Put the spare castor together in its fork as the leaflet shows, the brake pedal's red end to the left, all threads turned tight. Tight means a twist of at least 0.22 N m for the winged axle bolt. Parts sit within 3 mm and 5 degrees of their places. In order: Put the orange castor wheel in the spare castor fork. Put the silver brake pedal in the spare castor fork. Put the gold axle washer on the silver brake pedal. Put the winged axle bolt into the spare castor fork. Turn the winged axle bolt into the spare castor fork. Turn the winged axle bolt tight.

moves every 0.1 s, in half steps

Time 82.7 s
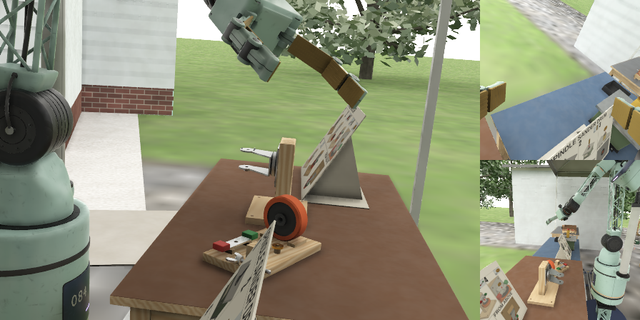C513 R534516444548547426425479438176e417386506

hold
B500498500
B500492500
B500483500
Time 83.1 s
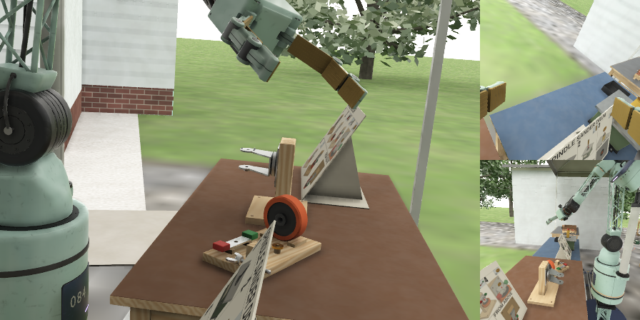C513 R533516442548547426425479438176e417386504

B500475500
B500467500
B500460500
B500454500
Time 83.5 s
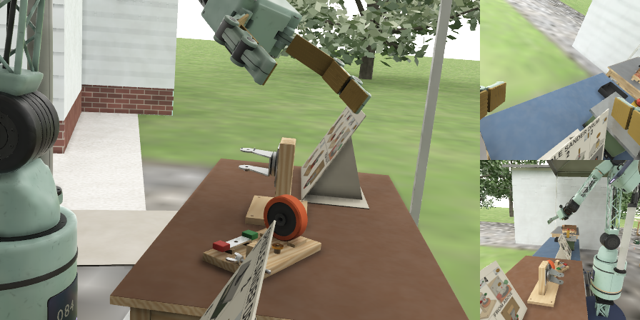C513 R532516426548547426425479438176e416386490

B500449500
B500444500
B500440501
B500437501
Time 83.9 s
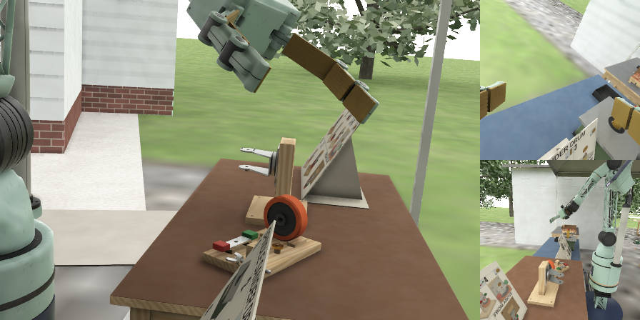C513 R529516401548547426425479438176e413386466

B500436500
B500435500
B500436500
B500437500
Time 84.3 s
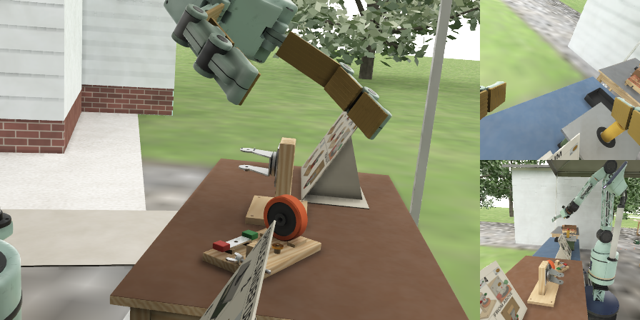C513 R526516372548547426425479438176e410386438

B500439500
B500442500
B500447500
B500453500
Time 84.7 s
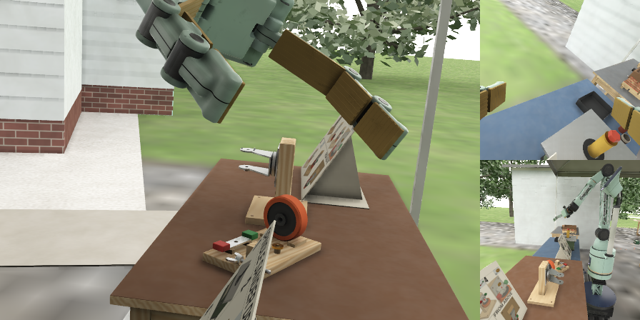C513 R523516348548547426425479438176e407386412

B500459500
B500466501
B500473501
B500480500
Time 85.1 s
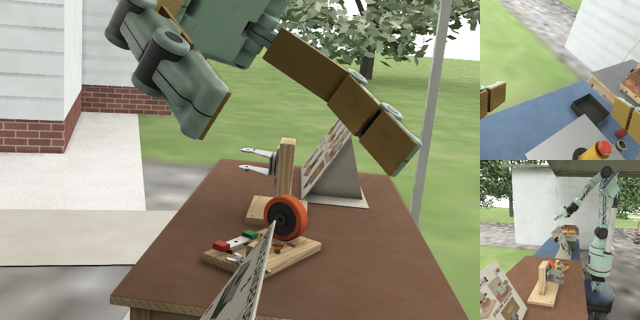C513 R522516334548547426425479437176e405386396

B500488500
hold
hold
hold
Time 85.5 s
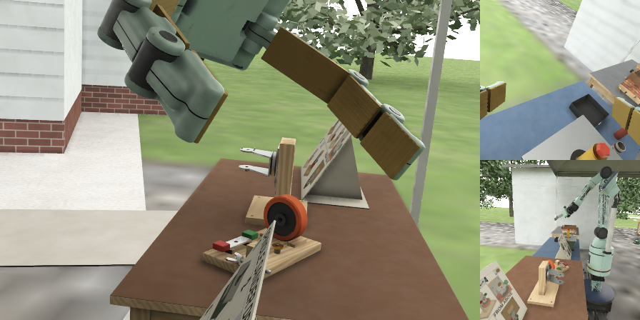C513 R521516332548547426425479437176e405386394

hold
hold
B500500504
B500500512
B500500522
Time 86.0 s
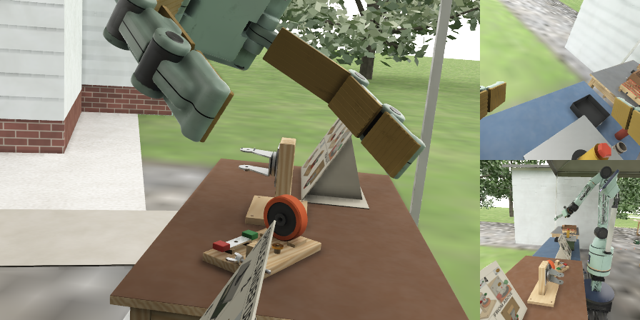C513 R522516334550547427426479436176e405386394

B500500533
B500500543
B500500552
B500500560
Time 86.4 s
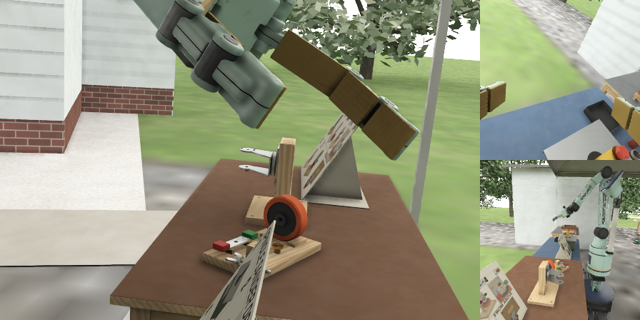C513 R529516352558547433434479428176e405386397

B500500567
B500500572
B500500575
B500500577
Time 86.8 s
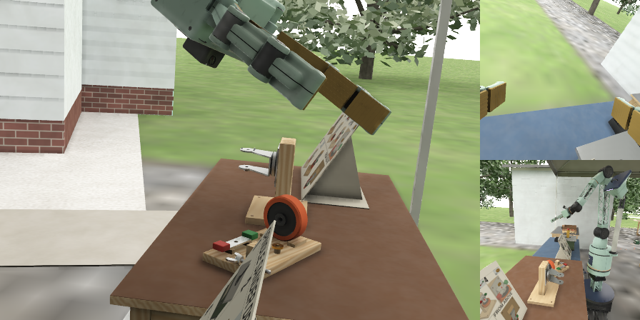C513 R534516380569546445449478417176e405386401

B500500578
B500500577
B500500574
B500500571
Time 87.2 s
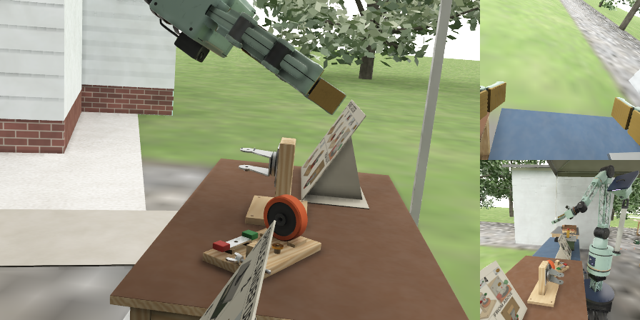C513 R533516420581546465472478407176e403386406

B500500566
B500500559
B500500551
B500500542
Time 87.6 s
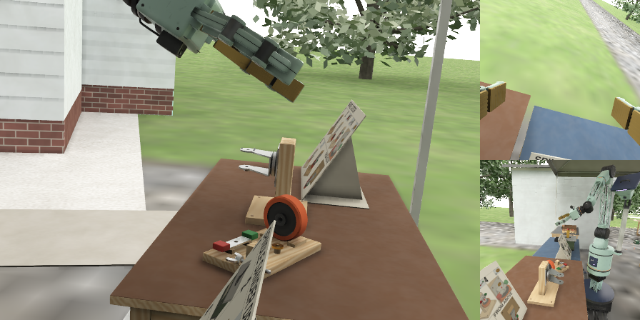C513 R525516447586546480490478403176e400386409

B500500533
B500500523
B500500512
hold
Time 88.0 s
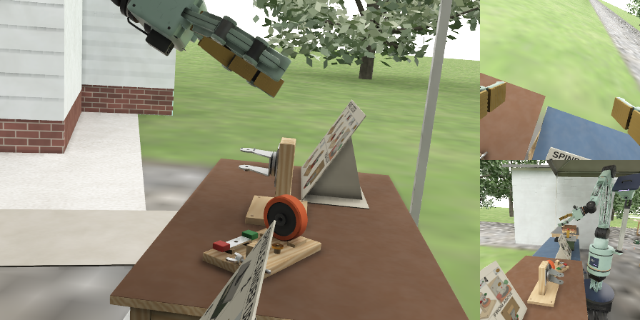C513 R521516457588546487497478402176e399386409

hold
R501502503502502501460 B500500500
R499504506505504503500
R500510513513506504500
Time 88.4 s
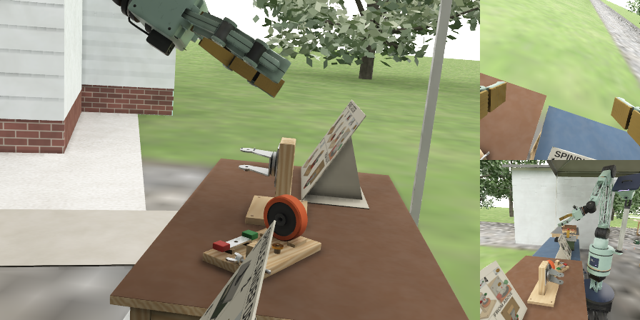C513 R521517458587547487496480402171e399386410

R500514518519508507500
R502520523524510509500
R501524529532512513500
R501528536539516516500
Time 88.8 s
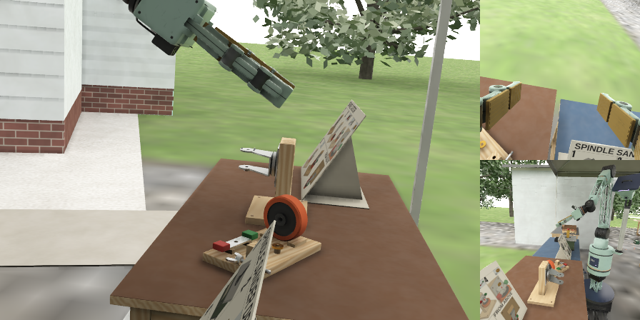C513 R522521463583555490489499401136e400386411

R501532540542520518500
R502534543546522520500
R503538546548524521500
R500538547548526521500
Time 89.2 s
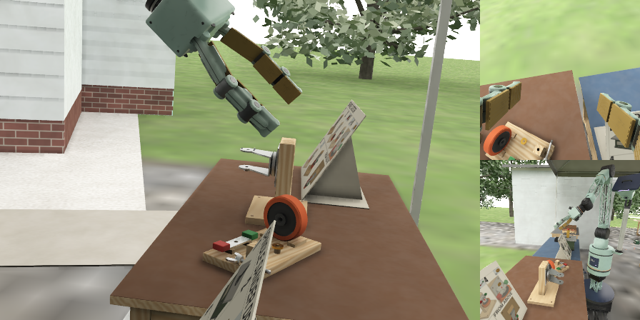C513 R522529472573568496469529409136e404387414

R502536547548526521500
R501536545549526523500
R502536547547526523500
R502538547547528523500
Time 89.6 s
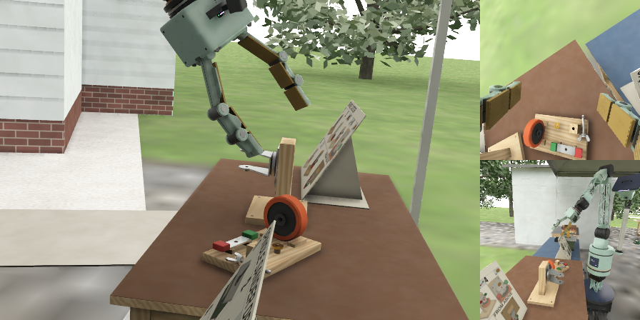C513 R522537483562578507444550434136e410388418

R500538547547528523500
R502536543545530522500
R502538547544530523500
R502540547544530523500
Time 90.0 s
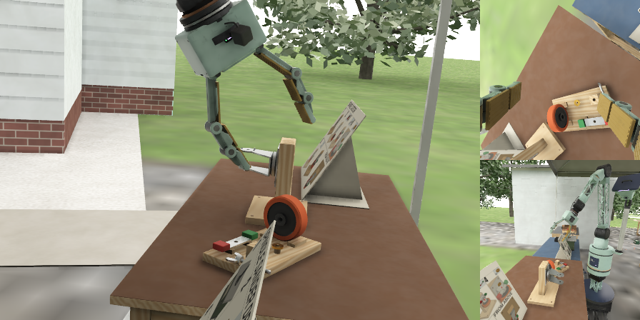C513 R522545493551583521423555469136e417390422

R501540545542532523500
R500540547542532523500
R500540547542532523500
R499542548542534524500
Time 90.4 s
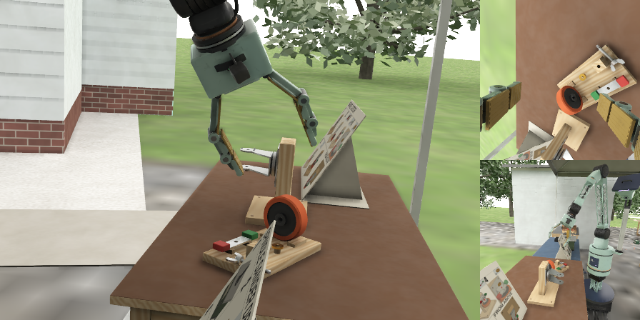C513 R523553504544583534411544508136e426392428

R499542548540534524500
R500542547538532523500
R499540544536532522500
R499536539533528520500
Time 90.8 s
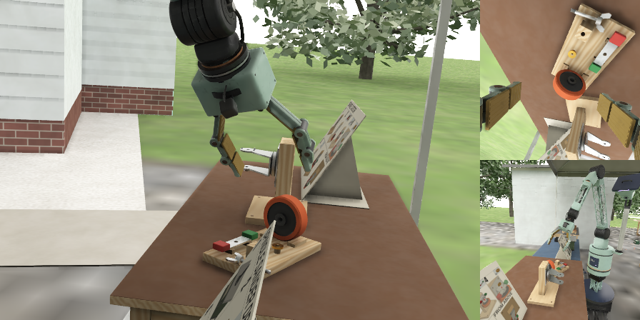C513 R523562515541579545412521542136e437397436

R499528535528522516500
R500522527523518513500
R499520520517514510500
R498514513510508507500
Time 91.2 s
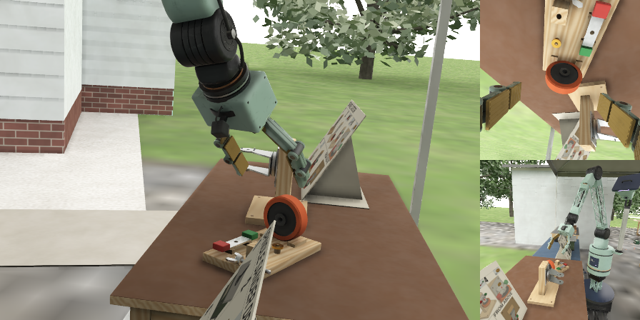C513 R524567521540575552419503558136e444401441

R498508508507504503500
R500504504504502502500
R500502500
hold
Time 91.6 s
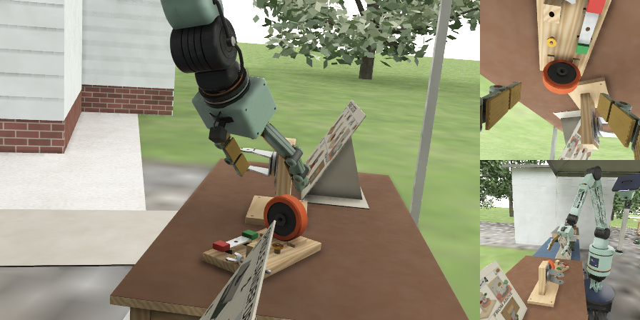C513 R523568522540574553420500560136e445401442

hold
R503506504
R505514509
R510528516
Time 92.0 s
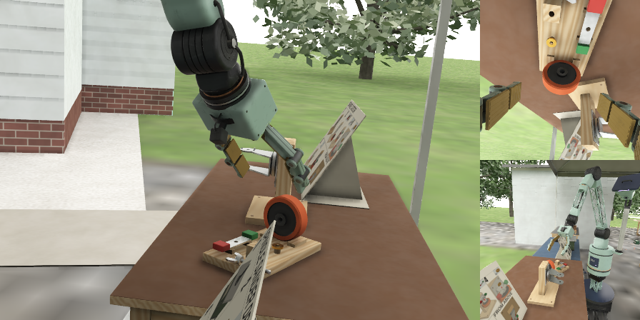C513 R524570523540574553420500560136e447402444

R515538520
R519550525
R522554528
R523556531
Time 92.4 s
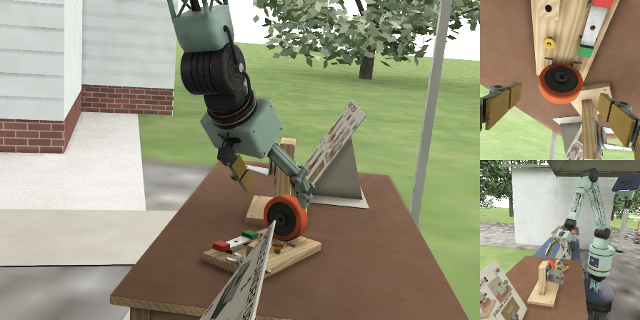C513 R528580528540575553420500560136e456409452

R520554527
R517546524501502498500
R515536520
R512530517
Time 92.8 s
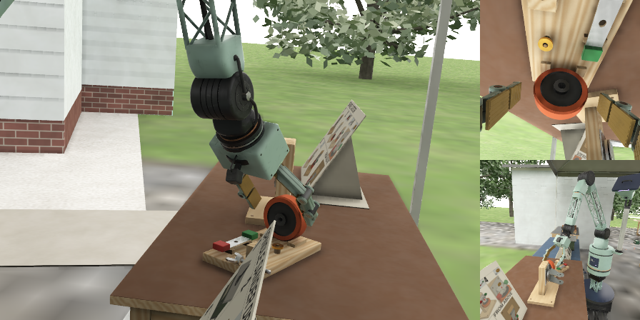C513 R532589534540575553420500560136e465417461

R511526514
R509522513
R507516508
hold
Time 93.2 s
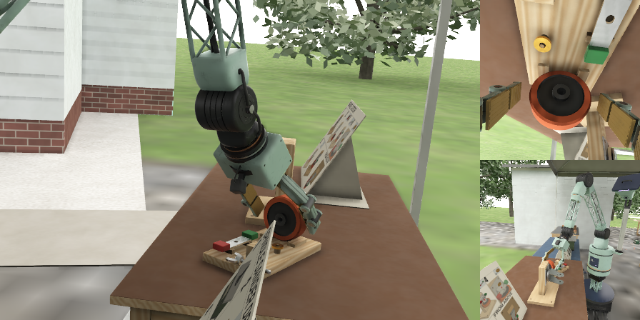C513 R534595537540574553420500560136e468422465

R500502500
hold
R500500500500500500460
R500500500500500500460
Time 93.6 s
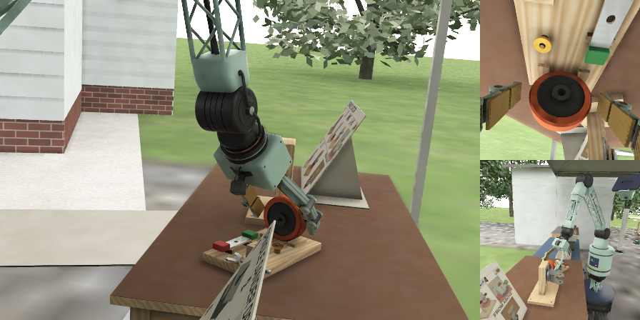C513 R534595537541574553420500561131e469422465

R500500500500500500460
R500500500500500500464
hold
hold
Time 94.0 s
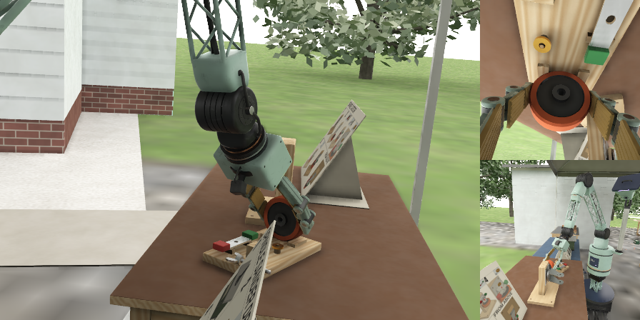C513 R534595537541574553420500560098e469422465

hold
hold
hold
hold
R500490500
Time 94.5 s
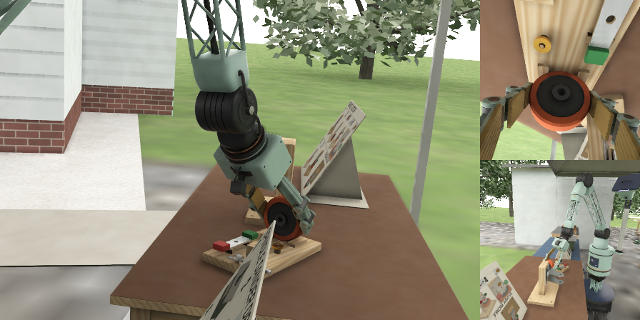C513 R534595537541574553420500560098e469422465

R500480500
R500462500
R499450502
R494454508506508505500
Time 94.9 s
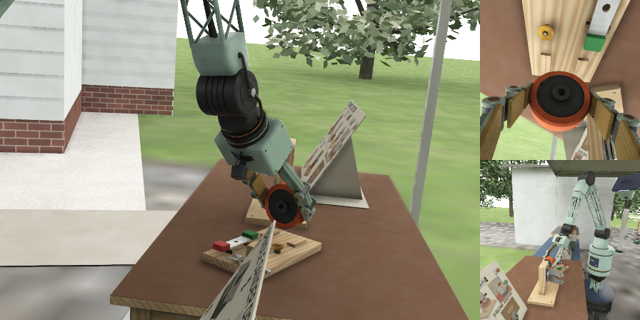C513 R534587537541574553421499561098e464417461

R490468515513520511500
R484484524515528514500
R479492530521534517500
R476498535524540520500
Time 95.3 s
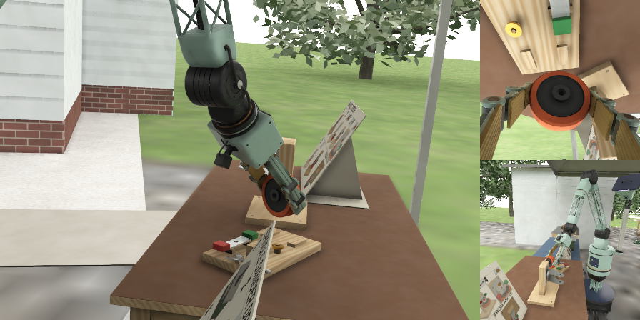C513 R530584543544572553439480577098e458415463

R473496538527544522500
R470496539527544522500
R469496541527544522500
R467496542527542522500
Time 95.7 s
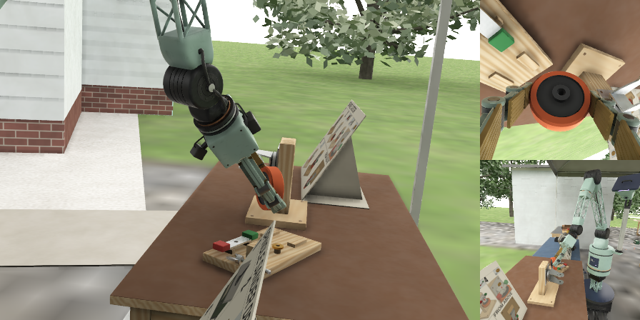C513 R524583552550570552474455586098e452416471

R465496541530542521500
R462496542530542521500
R460496543530542521500
R458494542530544521500
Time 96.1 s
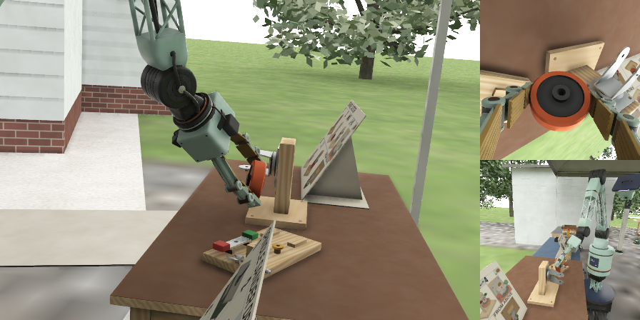C513 R515582561556567550512435575098e444417479

R455496543531544519500
R452496544531542519500
R452496544531542519500
R453496542533542518500
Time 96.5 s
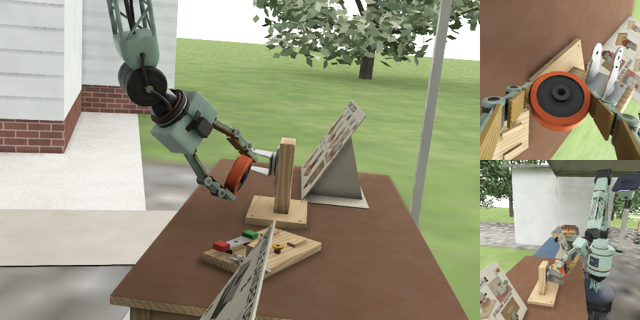C513 R505581570562564545544424547098e434419488

R453498542533542518500
R455498543533542518500
R455496543533542518500
R458494542534542516500
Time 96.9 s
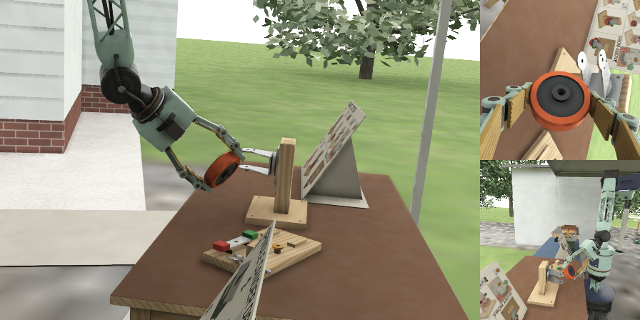C513 R495581580567562540565425508098e423421496

R461494539535542515500
R465498536532542516500
R468496538532540516500
R473496538535540515500
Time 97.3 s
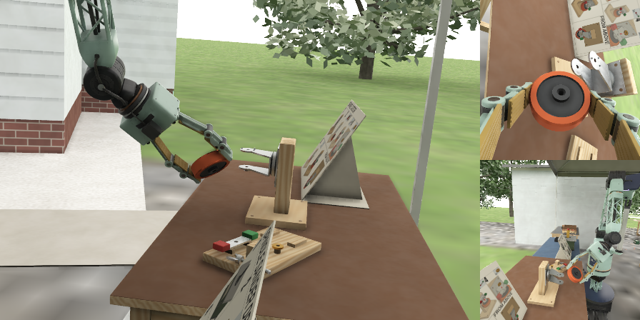C513 R487580588571562533570437466098e415425502

R479496534537542516500
R484496532535542515500
R490496531533542514500
R497496530534542512500
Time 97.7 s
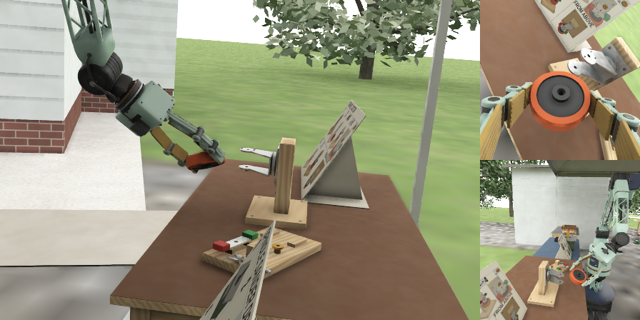C513 R484580595574562524558459430098e410429508

R504496529534542512500
R509496527534540512500
R514496522532538511500
R517498519529534509500
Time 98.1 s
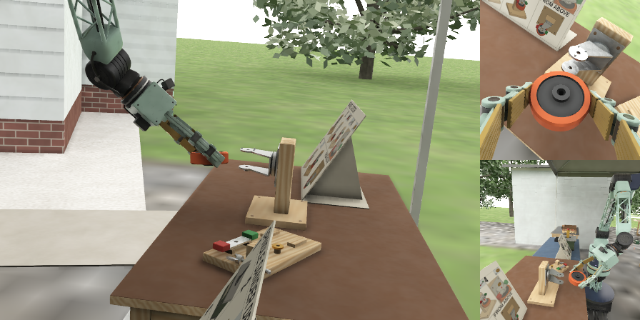C513 R486579600575564517537481409098e410433512

R519498516523528507500
R516496512517522506500
R512496508515518505500
R508498506512512503500
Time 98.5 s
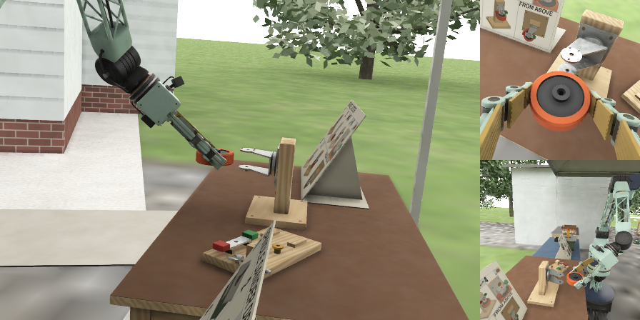C513 R489579603574566512519497402098e412435514

R505498503506506501500
R502498501
R499500502500502500500
hold
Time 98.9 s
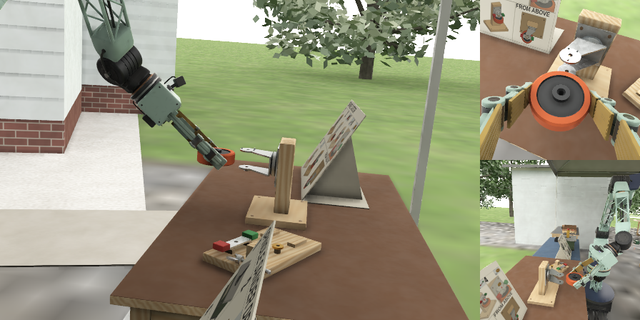C513 R490579603574567511515500401098e413436515

R500500500
hold
R509498500
R520500501
